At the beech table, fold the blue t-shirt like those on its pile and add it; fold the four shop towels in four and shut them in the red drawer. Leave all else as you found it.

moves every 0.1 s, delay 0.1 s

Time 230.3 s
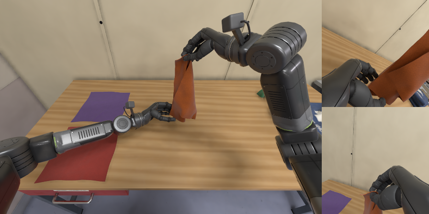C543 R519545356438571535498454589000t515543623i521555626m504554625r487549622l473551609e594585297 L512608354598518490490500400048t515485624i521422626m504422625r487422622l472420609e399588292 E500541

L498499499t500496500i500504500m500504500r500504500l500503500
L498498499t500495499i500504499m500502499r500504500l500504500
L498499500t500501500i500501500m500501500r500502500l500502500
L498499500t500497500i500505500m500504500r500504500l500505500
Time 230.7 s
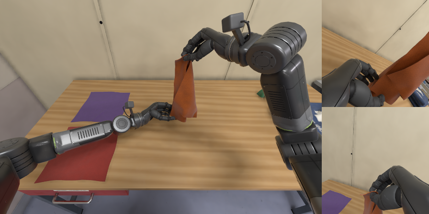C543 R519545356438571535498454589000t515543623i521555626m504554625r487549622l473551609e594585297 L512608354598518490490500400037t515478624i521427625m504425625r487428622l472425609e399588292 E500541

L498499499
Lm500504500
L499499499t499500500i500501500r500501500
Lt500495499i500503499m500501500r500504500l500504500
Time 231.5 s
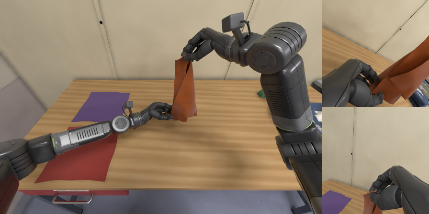C543 R519545356438571535498454589000t515543623i521555626m504554625r487549622l473551609e594585297 L511608355598518491490500400026t515474624i521434625m504430625r487434622l472432609e398589291 E500541

Lt500493499i500504499m500501500r500504500l500504500
Lt500499500i500501500m500501500r500500499l501500500
Lt500497500i500503500m500504500r500502500l500502500
Lt500501500i500499500m500502500l500501500
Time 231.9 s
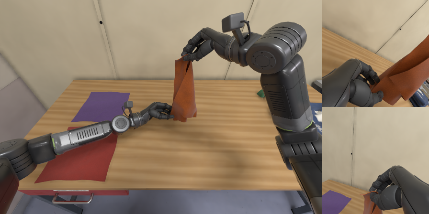C543 R519545356438571535498454589000t515543623i521555626m504554625r487549622l473551609e594585297 L511608355598518491490500400019t515469624i521437625m504433625r487437622l472435609e398589291 E500541

Lt500494499i500502500r500504500l500504500
Lt500499500i500501500m500501500r500501500l500501500
Lt500495499i500502500r500503500l500503500
Lt501489497i500506498m500504499l500503500
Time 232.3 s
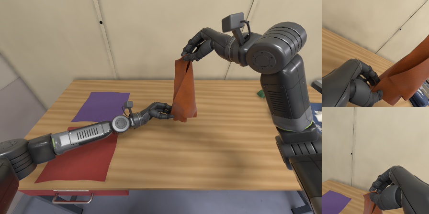C543 R519545356438571535498454589000t515543623i521555626m504554625r487549622l473551609e594585297 L511608355598518490490500400015t515467624i521438625m504436625r487439621l472437609e398589291 E500541

Lt500499500i500502500m500504500r500501500l500501500
Lt500498500i500501500m500501500r500502500l500502500
Lt501493497i500504499m500502499r500502500
Lt502483493i499510497m500504498r500503500l500503500
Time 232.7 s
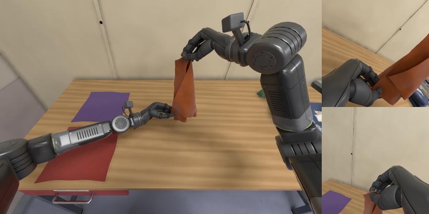C543 R519545356438571535498454589000t515543623i521555626m504554625r487549622l473551609e594585297 L511608355598518490490500400008t515463623i521441625m504439625r487440622l472439609e398589291 E500541

Lt499504502i500499501m500501501r500501500l500501500
Lt499511504i500495502m500502502
Lt500506502i500499500m500498501r500502500l500501500
Lt501491497i500506498m500502499r500503500l501503500
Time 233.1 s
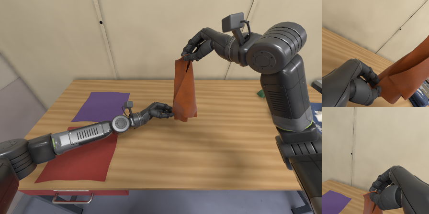C543 R519545356438571535498454589000t515543623i521555626m504554625r487549622l473551609e594585297 L511608355598518490490500400002t515459622i521442625m504441624r487443622l472441609e398589291 E500541

Lt502480493i500512497m500504498r500503500
Lt499503501i500499501m500499500r500499500l500499500
Lt500499500i500501500m500501500r500501500l500501500
Lt501491497i499506498m500503500r500502500l500502500
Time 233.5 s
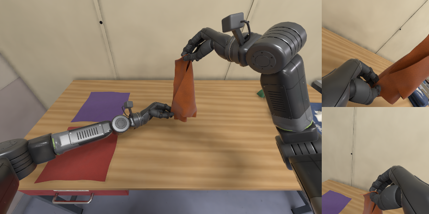C543 R519545356438571535498454589000t515543623i521555626m504554625r487549622l473551609e594585297 L511608355598518490490500400000t515457622i521444625m504444624r487445622l473443609e398589291 E500541

Lt502483493i499509496m500506498
Lt502484493
Lt502484493i500510496r500501500l500501500
Lm500503499
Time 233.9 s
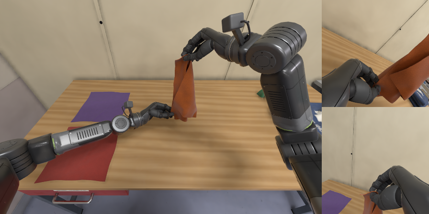C543 R519545356438571535498454589000t515543623i521555626m504554625r487549622l473551609e594585297 L511608355598518490490500400000t515456622i520444624m504446624r487447622l473445609e398589291 E500541

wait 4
Lr500501500l500501500
hold
hold
R501499498 L498498499500500501500
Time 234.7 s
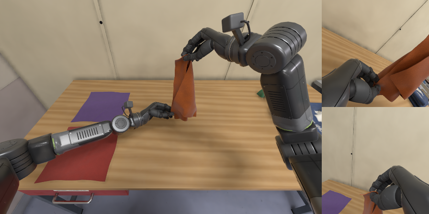C543 R519545356438571535498454589000t515543623i521555626m504554625r487549622l473551609e594585297 L511608355598518490490500400000t515456622i522443625m504447623r487448622l472446609e398589291 E500541

R502499498500500501500 L496497499500500503500
R504499498500500502500 L492495499500500505500
R505499499500500503500 L488493499500500507500
R508499499500500504500 L482491499500500509500
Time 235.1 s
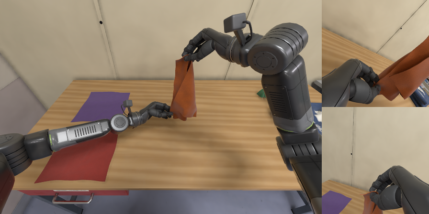C543 R520545355438570535499455589000t515543623i521555626m504554625r487549622l473551609e595586297 L509607354597521490490499400000t515456622i522443625m504447623r487448622l472447609e397583293 E500541

R510500499500500505500 L478488499500500512500
R511502498500500506500 L475486499500500514500
R512502498500500507500e510510488 L472483499500500516500
R512504499500500507500 L472482499500500517500
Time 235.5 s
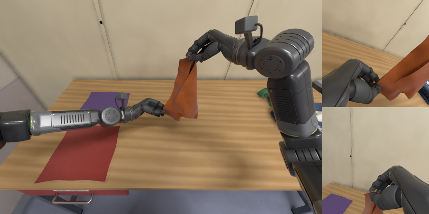C543 R524546355433565535502455589000t515543623i521555625m504554625r487549622l473551609e597589294 L501604354593536491491498400000t515455622i522443625m504447623r487448622l472447609e392560295 E500541

R511505499500500507500 L473480499500500517500
R510508499500500507500 L474478499500501517500
R509509499500500507500 L475478499500501517500
R506510499500500507500 L478478499500501516500
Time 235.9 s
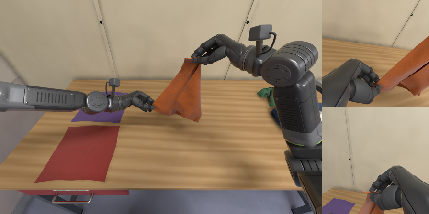C543 R527547355427559535506455589000t515543623i521555625m504554625r487549622l473551609e600594288 L490598354584553491492496400000t515455622i522443625m504447623r487448622l472447609e393533293 E500541

R504509498500500506500 L482479498500501515500
R504510498500500506500 L484479498500501515500e510464485
R503511499500500506500 L483477499500500515500e503475484
R503513499500500506500 L480475500500499517500e497481483
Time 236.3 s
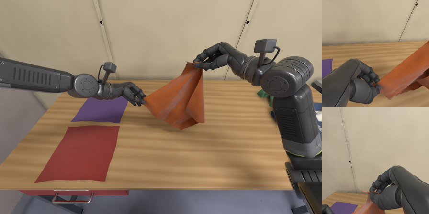C543 R530552355422552535510456589000t515543623i521555625m504554625r487549622l473551609e601600283 L481590354570571490492494401000t515455622i522443625m504447623r487448622l472447609e398514287 E500541

R502514499500500506500 L480471500500499517500e495486484
R501515498500500507500 L484472499500500517500e495492488
R499516499500500507500 L486472499500500517500e497494491
R498516499500500507500 L488472499500500517500e501493494
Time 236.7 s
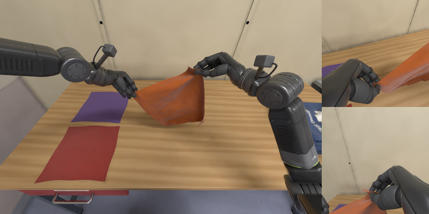C543 R531558355417545534514457589000t515543623i521555625m504554625r487549622l473551609e600607277 L473580354552585490495492400000t515455622i522443625m504447623r487448622l472447609e396508281 E500541

R497515499500500506500 L490474498499500515500e503493496
R496513498500501506500 L492477499500501513500e504495498
R495510499500501505500 L494481499500501511500e504496500
R495508499500500503500 L496485499500500508500e504497501
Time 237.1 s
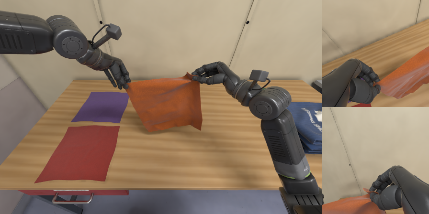C543 R529564355414537535518459589000t515543623i521555625m504554625r487549622l473551609e597613271 L467570354533594490496491401000t515455622i522443625m504447623r487448622l472447609e397506279 E500541

R497505499500500502500 L498490499500500505500e502499502
R498503499 L499494499500500503500e500502502
L499497499500500502500
R500500499
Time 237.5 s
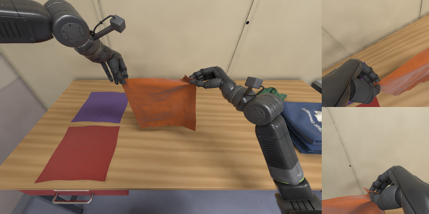C543 R528567355413534535520460589000t515543623i521555625m504554625r487549622l473551609e595616269 L466566354524597490497490401000t515455622i522443625m504447623r487448622l472447609e398505279 E500541

hold
hold
hold
hold
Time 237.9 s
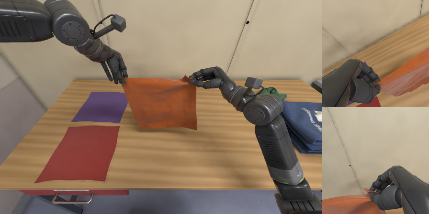C543 R528567355413534535520460589000t515543623i521555625m504554625r487549622l473551609e595616269 L466566354523597490497490401000t515455622i522443625m504447623r487448622l472447609e398505279 E500541

hold
hold
hold
hold
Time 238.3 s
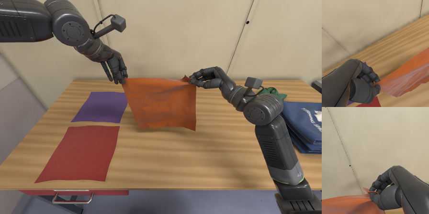C543 R528567355413534535520460589000t515543623i521555625m504554625r487549622l473551609e595616269 L466566354523597490497490401000t515455622i522443625m504447623r487448622l472447609e398505279 E500541

hold
hold
hold
hold
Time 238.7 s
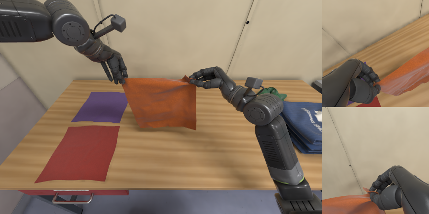C543 R528567355413534535520460589000t515543623i521555625m504554625r487549622l473551609e595616269 L466566354523597490497490401000t515455622i522443625m504447623r487448622l472447609e398505279 E500541

hold
hold
R500499501 L500499501
R499500505499500499500 L500499505e500506506
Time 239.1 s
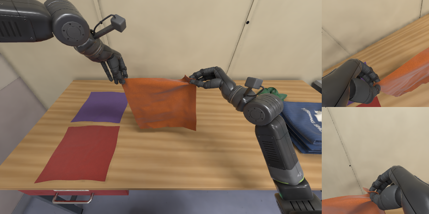C543 R528567355413534535520460589000t515543623i521555625m504554625r487549622l473551609e595616269 L466566354523597490497490401000t515455622i522443625m504447623r487448622l472447609e398505279 E500541

R499501511497499497500 L501500511501500501500e500511511
R499502517495499496500 L500501517
R500502523494500495500 L500502523502500500500
R500503527493500495500 L500502527502500500500
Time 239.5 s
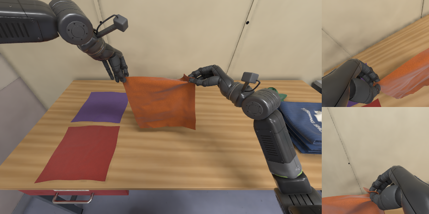C543 R528568360414538533518462591000t515543623i521555625m504554625r487549622l473551609e595613273 L466567358523597491497491400000t515455622i522443625m504447623r487448622l472447609e398509283 E500541

R499503529492499494500 L500502529503500500500
R499503529492499494500t501506498 L500502529503500501500
R499503529493500494500t501508497i499493497m501498499 L500502529503501501500e515506515
R499504529493500494500t502510496i499492497m501497499 L500501528503501500500
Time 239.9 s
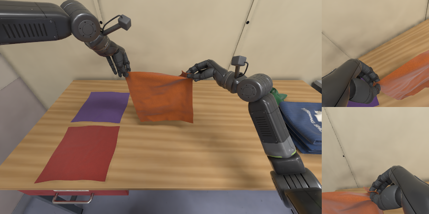C543 R528570371416548527514471595000t515543623i521555625m504554625r487549622l473551609e594606283 L466568370522597493497494400000t515455622i522443625m504447623r487448622l472447609e402512289 E500541

R499504530492500494500t501508497i499493498m500498499 L499502528503500500500
R499503530492500494500t501510496i499492497m500497499 L499502529503500501500
R499503529493500494500t502511496i499491497 L500502529503500501500
R499503528493499494500t502514494i499490496m500496498 L500502528503500500500
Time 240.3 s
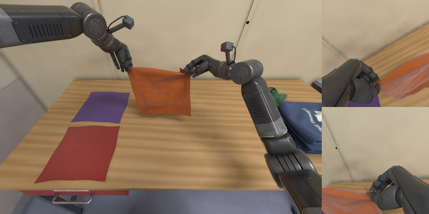C543 R527572383421557521512481597000t515544623i521555626m504554625r487549622l473551609e590598292 L466569382521598496496497400000t515455622i522443625m504447623r487448622l472447609e408516295 E500541

R500503524494499494500t502516494i499489496 L500502524
R499502520495500495500 L500501520502500500500
R499501514496500497500 L500500513502500501500
R499500508498500498500t502510496i500491497m501497499r500499500 L499499507
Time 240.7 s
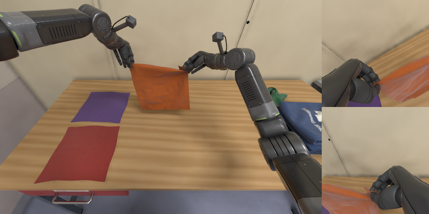C543 R527574393425565514509489599000t515544623i521555626m504553625r487549622l473551609e585589300 L466571393521598499496499400000t515455622i522443625m504447623r487448622l472447609e414521300 E500541

Rt501505498i500493498m501498499l500499500 L499499503
R501499500500501499500 L500499500
hold
R500498499
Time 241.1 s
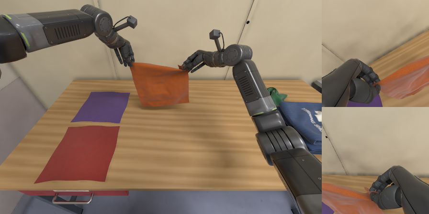C543 R527575396426566513509491599000t515544623i521555626m504554625r487548622l472550609e584587302 L466571395520598500496501400000t515455622i522443625m504447623r487448622l472447609e416522302 E500541

hold
hold
hold
hold
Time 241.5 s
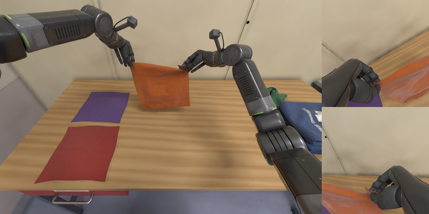C543 R527575396427566513510491599000t515543623i521555626m504554625r487548622l472550609e583587302 L466571395520598500496501400000t515455622i522443625m504447623r487448622l472447609e416522302 E500541

hold
hold
hold
hold
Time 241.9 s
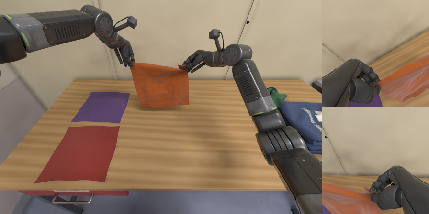C543 R527575396426566513510491599000t515543623i521555626m504554625r487548622l472550609e583587302 L466571395520598500496501400000t515455622i522443625m504447623r487448622l472447609e416522302 E500541

hold
hold
hold
hold
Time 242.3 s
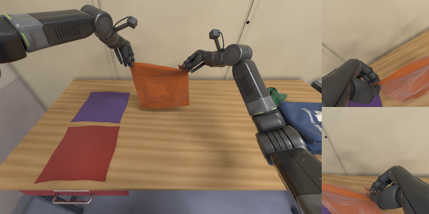C543 R527575396426566513510491599000t515543623i521555626m504554625r487548622l472550609e583587302 L466571395520598500496501400000t515455622i522443625m504447623r487448622l472447609e416522302 E500541

hold
hold
hold
hold
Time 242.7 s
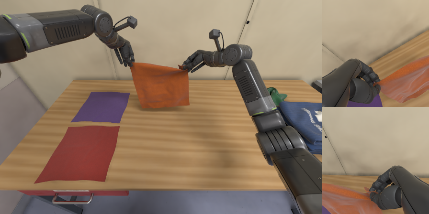C543 R527575396426566513510491599000t515543623i521555626m504554625r487548622l472550609e583587302 L466571395520598500496501400000t515455622i522443625m504447623r487448622l472447609e416522302 E500541

hold
hold
R500500499
R500502499 L500499499
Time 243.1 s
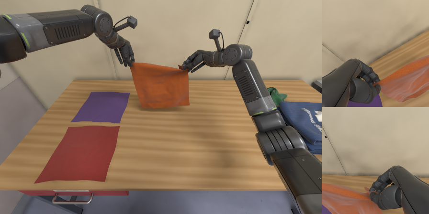C543 R527575396426566513510491599000t515543623i521555626m504554625r487548622l472550609e583587302 L466571395520598500496501400000t515455622i522443625m504447623r487448622l472447609e416522302 E500541

R499505498 L500500499e504498501
R499508498 L500502498
R499512499 L500502498
R499515499 L500504498
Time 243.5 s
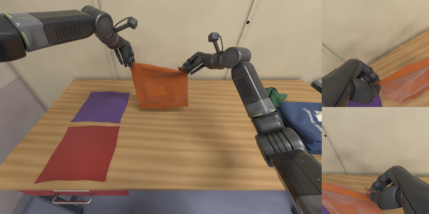C543 R527578396427566513510491599000t515543623i521555626m504554625r487548622l472550609e583588301 L466572395520598500496501400000t515455622i522443625m504447623r487448622l472447609e416521301 E500541

R498518499 L499507498
R498520499 L499509498
R498522499 L499511498
R498524498 L500512497
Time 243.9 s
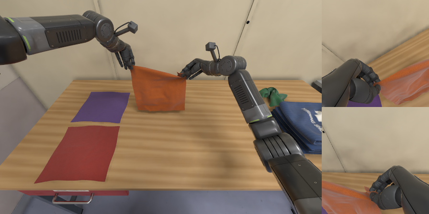C543 R526585396426566513510491599000t515543623i521555626m504554625r487548622l472550609e583592299 L465575395520598500496501400000t515455622i522443625m504447623r487448622l472447609e415522302 E500541

R498523494499499499500 L500515493
R499522489498498497500 L500517488
R500521483498498496500 L500519482
R499520478498498495500 L500520479e485505495
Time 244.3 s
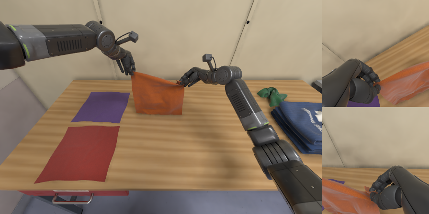C543 R526595393428569511508492599000t515543623i521555626m504554625r487548622l472550609e583596296 L465582392520598500496501400000t515455622i522443625m504447623r487448622l472447609e413524301 E500541

R499518477498498496500 L500519477
R500517478498498497500 L500518478e484508495
R500517478498498497500 L500516477e484507494
R501516477499498497500 L500517477
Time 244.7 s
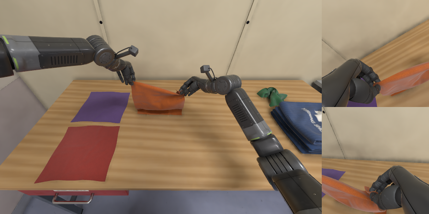C543 R526603385431572507505494600000t515543623i521555626m504554625r487548622l472550609e587602291 L466590384520598500496501400000t515455622i522443625m504447623r487448622l472447609e407525299 E500541

R500515476499498498500 L500516476
R500515475499499498500 L500515475e486507494
R500514475499499498500 L500515474e484511494
R500514475498499498500 L500515475
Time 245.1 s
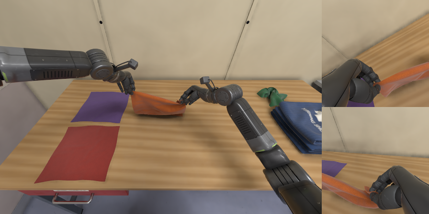C543 R526610375434575505503496600000t515543623i521555626m504554625r487548622l472550609e591606285 L466597374520598500496501400000t515455622i522443625m504447623r487448622l472447609e401527296 E500541

R500514476498498498500 L500514476
R500515476499498497500 L500516476
R500515475499499497500 L500516475
R500514475499499498500e511505484 L500515475
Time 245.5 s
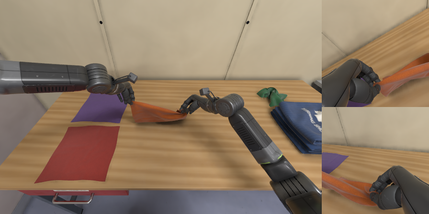C543 R526617365437577503501497600000t515543623i521555626m504554625r487548622l472550609e595610278 L466603365520598500496501400000t515455622i522443625m504447623r487448622l472447609e396530294 E500541

R500514476499499498500 L500515476
R500514477499499498500 L501515477
R500513478499499498500 L500514478
R500511480499499498500 L500512480e494506497
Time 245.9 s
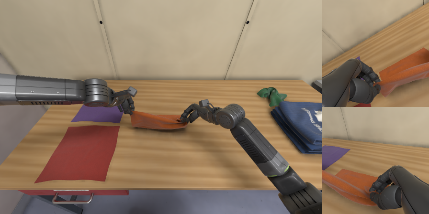C543 R526623356439579501500499600000t515543623i521555626m504554625r487548622l472550609e599612271 L466610355520598500496501400000t515455622i522443625m504447623r487448622l472447609e392533292 E500541

R500509483 L500510483e494505497
R500508485499500498500 L500509485e496504498
R501507488 L500507488e496504498
R500504490 L500505490e496504498
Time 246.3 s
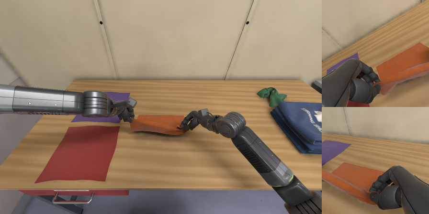C543 R526627350441581500500500600000t515543623i521555626m504554625r487548622l472550609e601614266 L466614349520598500496501400000t515455622i522443625m504447623r487448622l472447609e390536291 E500541

R500503493500499500500 L500503493e498502499
R500501496 L500501495
hold
hold
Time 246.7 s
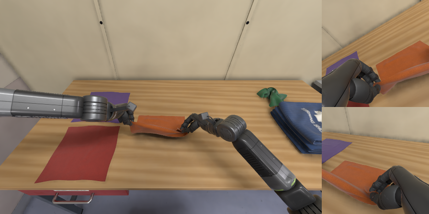C543 R526629348441581500499500600000t515543623i521555626m504554625r487548622l472550609e602614264 L466616347520598500496501400000t515455622i522443625m504447623r487448622l472447609e389537291 E500541

R500499499
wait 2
R500499500 L500499500
R501499502 L501499502499500501500
R501498505499499499500 L501499505498500501500
R502498507498499499500 L502499508497501501500
